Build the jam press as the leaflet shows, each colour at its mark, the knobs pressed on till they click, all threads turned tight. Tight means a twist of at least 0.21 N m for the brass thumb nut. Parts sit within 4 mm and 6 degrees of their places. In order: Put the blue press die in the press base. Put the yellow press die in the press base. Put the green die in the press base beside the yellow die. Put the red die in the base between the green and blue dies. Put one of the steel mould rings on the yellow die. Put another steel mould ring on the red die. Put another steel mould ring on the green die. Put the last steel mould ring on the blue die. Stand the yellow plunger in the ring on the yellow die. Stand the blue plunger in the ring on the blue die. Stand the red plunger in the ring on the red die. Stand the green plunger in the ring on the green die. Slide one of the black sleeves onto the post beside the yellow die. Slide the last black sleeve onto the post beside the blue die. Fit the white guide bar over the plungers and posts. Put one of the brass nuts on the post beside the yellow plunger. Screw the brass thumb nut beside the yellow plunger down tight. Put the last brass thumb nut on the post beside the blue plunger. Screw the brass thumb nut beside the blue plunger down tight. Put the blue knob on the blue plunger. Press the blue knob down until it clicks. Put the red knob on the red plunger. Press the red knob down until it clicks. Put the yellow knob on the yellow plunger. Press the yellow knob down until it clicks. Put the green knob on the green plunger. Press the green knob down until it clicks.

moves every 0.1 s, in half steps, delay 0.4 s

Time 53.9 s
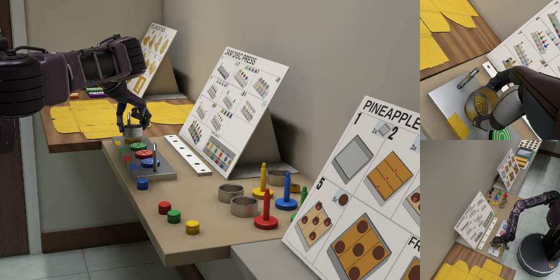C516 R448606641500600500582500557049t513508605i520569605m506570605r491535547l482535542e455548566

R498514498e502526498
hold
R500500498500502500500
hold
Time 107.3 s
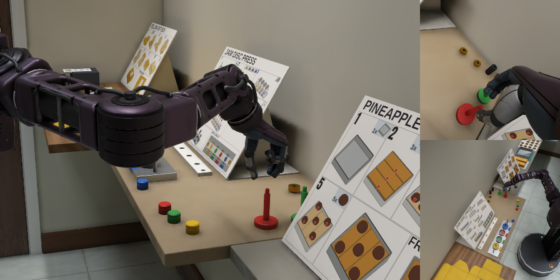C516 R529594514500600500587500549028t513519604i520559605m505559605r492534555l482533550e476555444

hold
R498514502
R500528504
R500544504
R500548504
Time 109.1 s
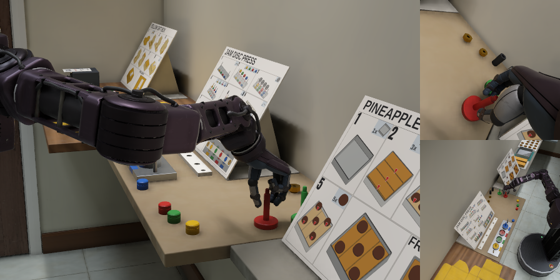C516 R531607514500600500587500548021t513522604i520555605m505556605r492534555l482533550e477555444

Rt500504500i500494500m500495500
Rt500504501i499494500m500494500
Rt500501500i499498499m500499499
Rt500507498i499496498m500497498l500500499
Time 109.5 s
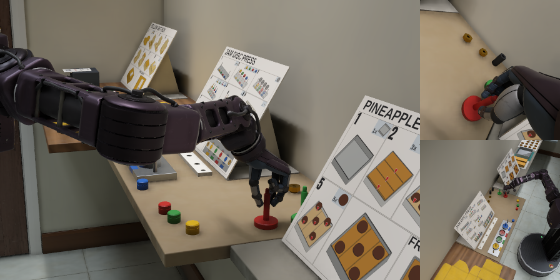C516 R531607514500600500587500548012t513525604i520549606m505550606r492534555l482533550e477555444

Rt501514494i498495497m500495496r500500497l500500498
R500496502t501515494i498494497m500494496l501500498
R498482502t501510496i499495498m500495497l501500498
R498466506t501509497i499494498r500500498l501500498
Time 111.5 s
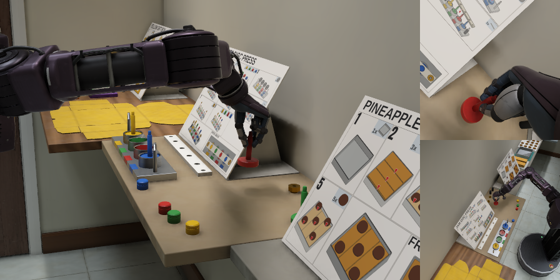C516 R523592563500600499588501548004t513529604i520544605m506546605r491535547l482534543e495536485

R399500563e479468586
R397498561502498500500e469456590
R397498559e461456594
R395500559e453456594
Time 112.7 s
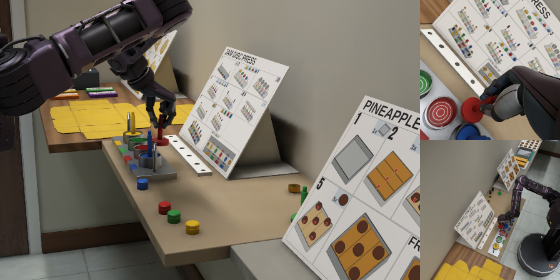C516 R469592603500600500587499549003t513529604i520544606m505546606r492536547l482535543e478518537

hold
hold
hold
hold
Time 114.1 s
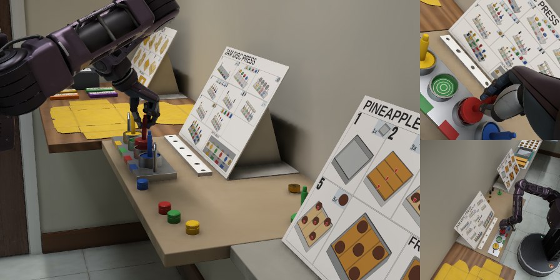C516 R461594607500600501587500549003t513529604i520544606m505546605r492536547l482535543e473519544

R498520498
R498518500
R498514500
R498508500
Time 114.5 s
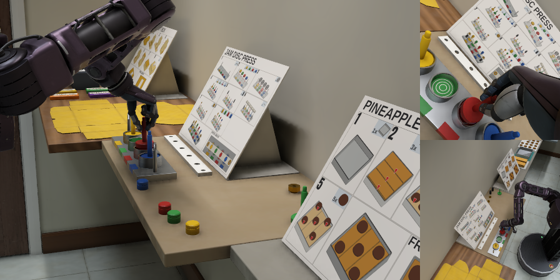C516 R460596607508600503587492549003t513529604i520544606m505546605r492536547l482535543e471520547

hold
hold
Rt500511496i499494498m500494497
R498498500t500504499i500498499m500498499
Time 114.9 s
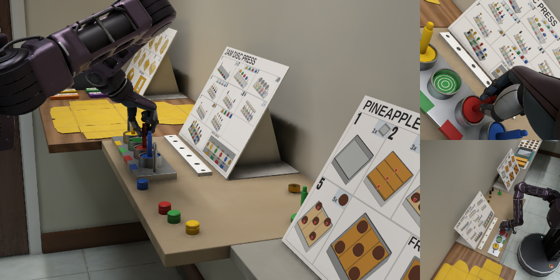C516 R461600607508600503587492549003t513529604i520544606m505546605r492536547l482535543e471522548

Rt500499500i500501500m500501500
R498494500t500497500i499503500m500503500
R498482500498500502500t500495500i500505500m500505500
R500466498498502506500t500488500i500515500m500514499r500498502l501498502
R514456484496504508500t500491500i499513499m500511499r500499502l500499502e512468468
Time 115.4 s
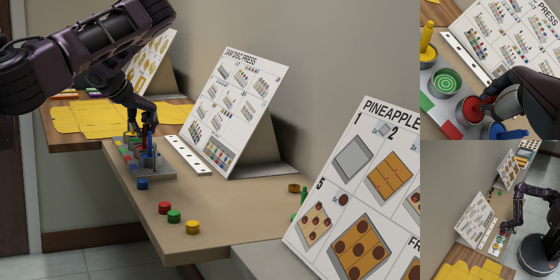C516 R461600607508600503587492549004t513529604i521544606m505546606r492536547l482535543e471522548

R530452468496504508500t500496500i499508499r500498505l500499505e514452452
R552458446496506508500t500501500m500501500r500500504l500499503e521448436
R567468431498508506500r500500503l500500502e535460420
R577480421498510504500r500500502l500500501e545480410
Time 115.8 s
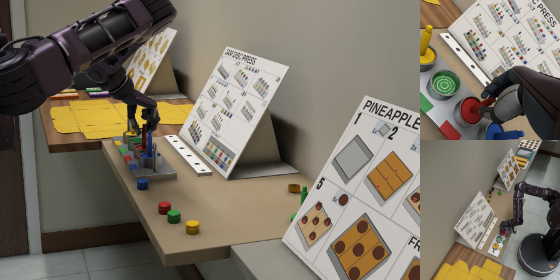C516 R461597607506600502587494549017t513523604i521551606m505553606r492536548l482535543e472521547

R579488417498510502500l500500501e549496406
R581492417500510500500r500500502l501500501e551510402
R579496419500508498500l501500501e545514402
R579498419500508498500e535514402
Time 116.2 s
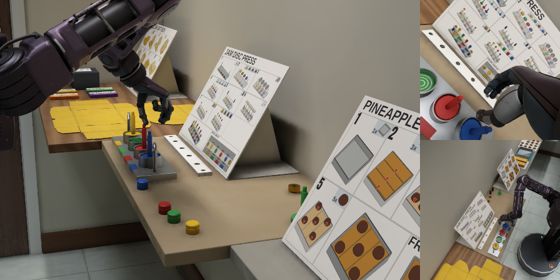C516 R469589598501600500589499545028t513519604i520559605m505560605r492535552l482533547e476512535

R577500419498508500500r500499501l500500501
R579498419498510500500
R579498419500510500500e523538394
R579498419500510500500e521554390
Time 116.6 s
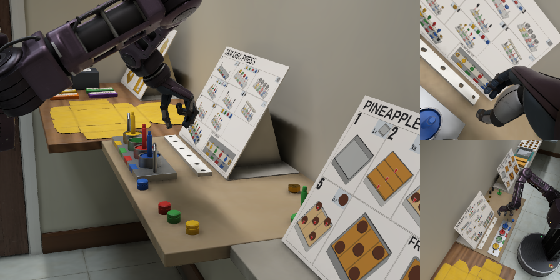C516 R485588582500600500592500540027t513520604i520559605m505559605r492534554l482533549e486513516

R579500417500508500500
R581500417500510498500e505560400
R581498419500510498500e497558406
R577500421500510498500e493564416
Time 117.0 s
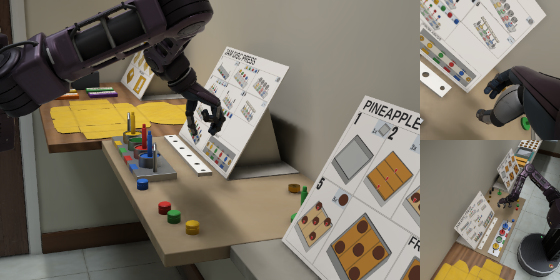C516 R501588566500600499594500534027t513520604i520559605m505559605r492533555l482533549e491517497

R579500419498508498500
R581500417500508500500
R581500419500510500500
R579506419500510500500
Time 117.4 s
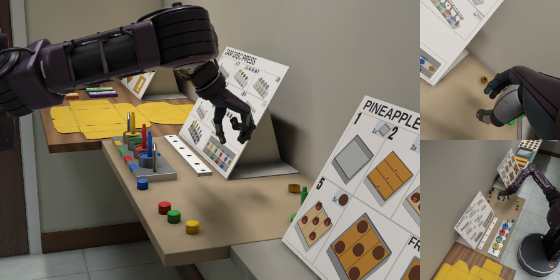C516 R517588550500600500596500529027t513520604i520559605m505559605r492533555l482533549e492529477

R577512421500510498500
R569520429500508498500
R559526441500508498500
R538530460
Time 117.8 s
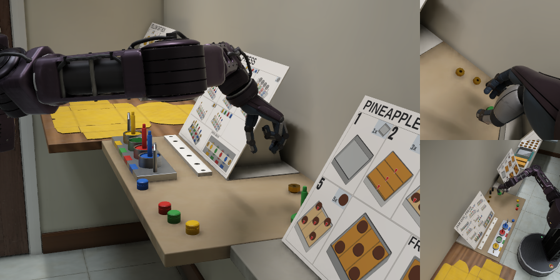C516 R532588534499600500597501523027t513520604i520559605m505559605r492533555l482533550e489538464

R520528478e500516496
R506518492500502498500e502512498
Re502510498
hold
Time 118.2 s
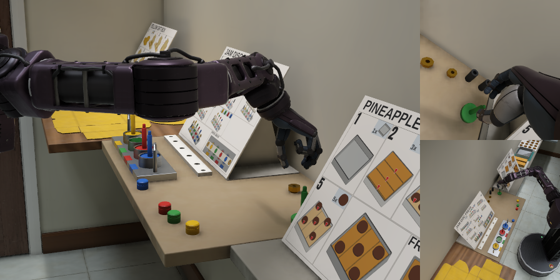C516 R546592520499600500598500518027t513520604i520559605m505559605r492533555l482533550e487544458

hold
hold
R498512502
R498526504
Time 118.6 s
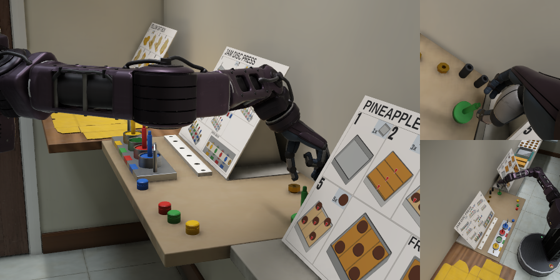C516 R549596517500600500599500516027t513520604i520559605m505559605r492533555l482533550e487546458

R500542504
R500548502
R498546500
R496534500
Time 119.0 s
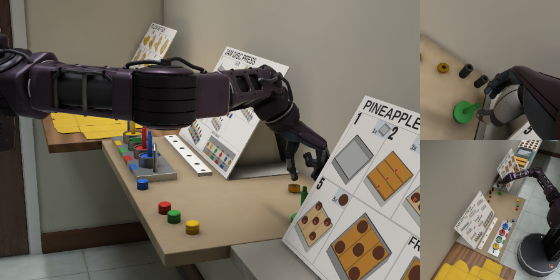C516 R549596517500600500599500516027t513520604i520559605m505559605r492533555l482533550e487546458

R496518502
R498506502
hold
hold
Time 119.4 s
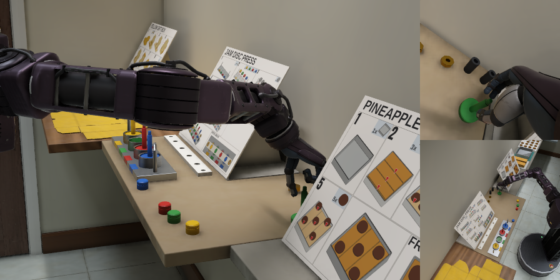C516 R549605518500600500599500516027t513520604i520559605m505559605r492533555l482533550e488547459

hold
hold
R500498502
hold
R498498502
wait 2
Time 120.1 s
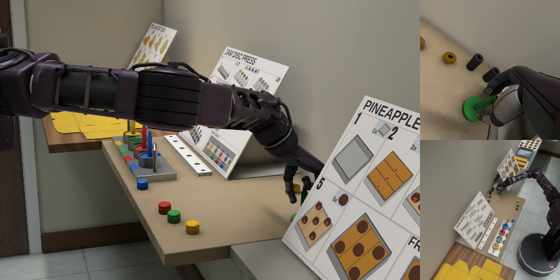C516 R549607518500600500599500516027t513520604i520559605m505559605r492533555l482533550e488547459

hold
Rt500504500i500497500m500496500
hold
Rt500504500i500497500m500495500
Rt500504500i500497500m500495500
Ri500497500m500495500
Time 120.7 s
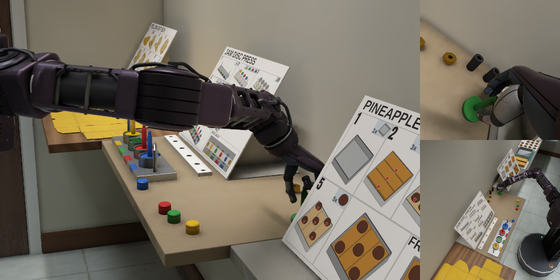C516 R549607518500600500599500516027t513520604i520559605m505559605r492533555l482533550e488547459

Rt500503500i500497500m500495500
Rt499504500i500497500m500495500
Ri500497500m500495500
Rt500504500i500497500m500495500
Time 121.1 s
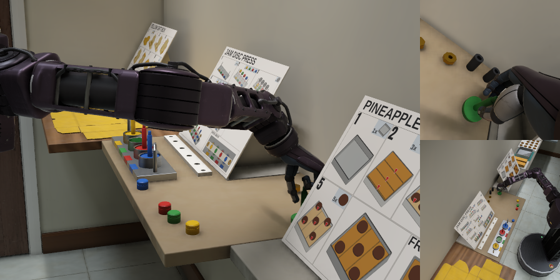C516 R549607518500600500599500516017t513525604i520555605m505553605r492533555l482533550e488547459

Rt500499500i500497501m500500499
R498500500i500497501
Ri500495500m500501499
Ri500493500
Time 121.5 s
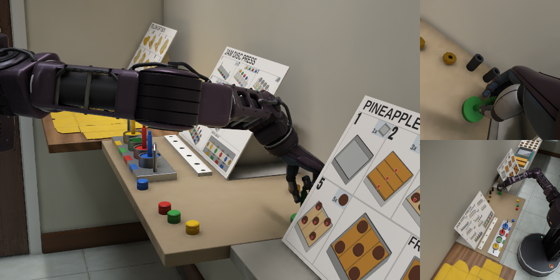C516 R549607518500600500599500516009t513528605i520551605m505548606r492533555l482533550e488547459

Ri500494500
Rt500508498i499497498m500497499
Rt501513496i498496497m500495498r500500498l500500498
R498490500t501509498i499499498m500497499
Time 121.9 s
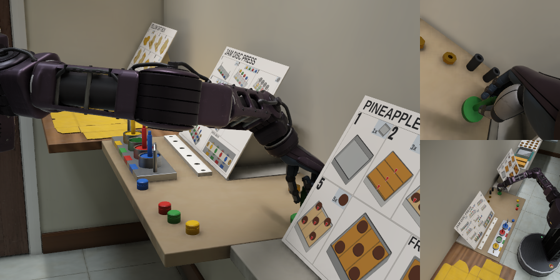C516 R549607518500600500599500516009t513527605i520547606m505549605r492533555l482533550e488547459

R498472502t501508498i499497499m500496499r500500497l501500498
R496446504t501509497i499496498m499495497l501501498
R494422508i499495498m499494497r500500498
R486406516498498500500t501509497r500500498l500500498
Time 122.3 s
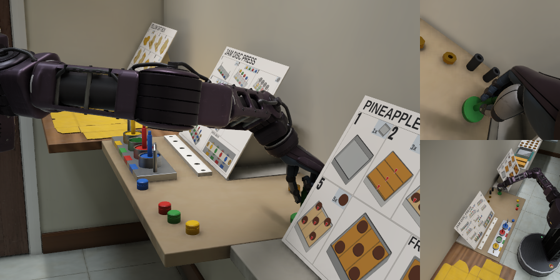C516 R549607518500600500599500516004t512529604i519544605m505548605r492533554l482533548e488547459

R476400526r500500498l500500498
R464406540t501511496i499495498m500494497r500500498
R452418554500498500500t501512496m500493497r500500498l500500498
R441436567t501514495i499494497m500492496r500501498
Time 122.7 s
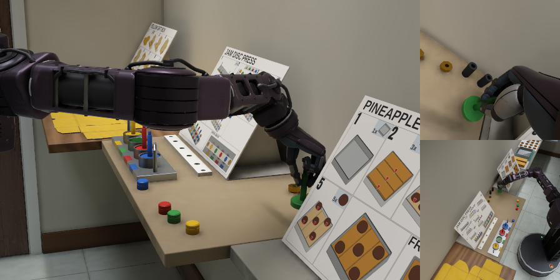C516 R549596519500600500599499516004t513530604i519544605m505548605r492533552l482534546e487546458

R431454577500498502500l500501499e514460538
R423470585500498502500l500501499e514446548
R421482587i499496498r500501499e512438556
R417492589500498500500e509438566
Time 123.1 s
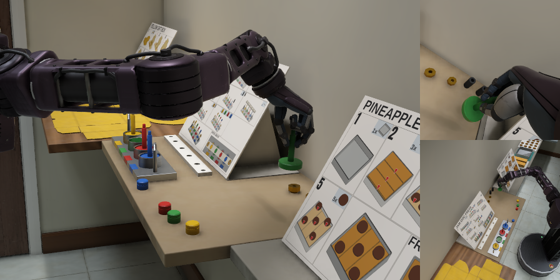C516 R541580527501600500598499517003t513530604i519544605m505548605r492533549l482534544e488543461

R417498591e507440576
R419500589500498500500e503444582
R419500591500498502500t500513495i499496499m500491496r499501499e495436592
R419498589e483428598
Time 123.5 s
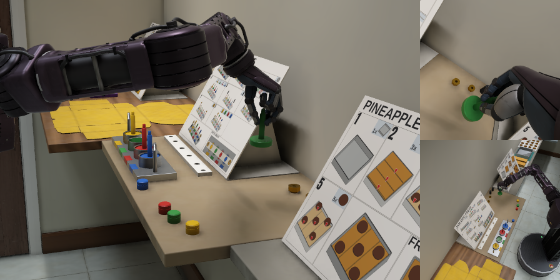C516 R527574543500600500598500518003t513531604i520543604m505548605r492535548l482535543e491533470

R417496589500498500500e473424604
R417498589500498500500e467436608
R417498591500496500500e463452606
R417500591e453458608
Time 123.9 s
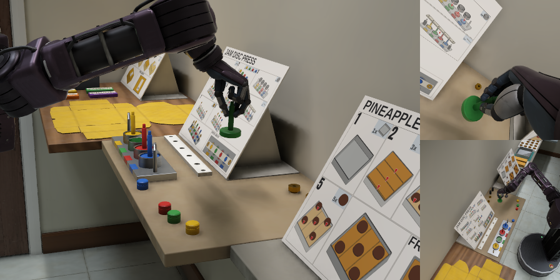C516 R512574560500600500598500519003t513531604i520543604m505548605r491535547l482535543e492522486

R419498589e451468604
R417498589e451480600
R417498589502498500500e443486597
R417500589i499497499m499490495e433488595
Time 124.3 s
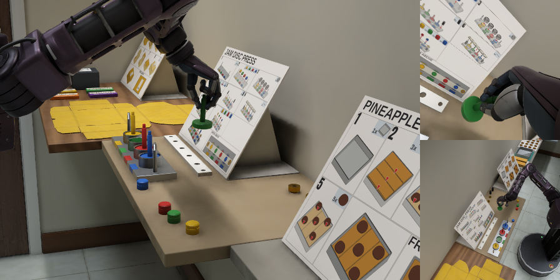C516 R496574578500600499598500521003t513531604i520543604m506548605r491536547l482535543e485509507

R417500591502496500500e431496591
R417506589e437512589
R419516587e441526585
R423528583500498500500
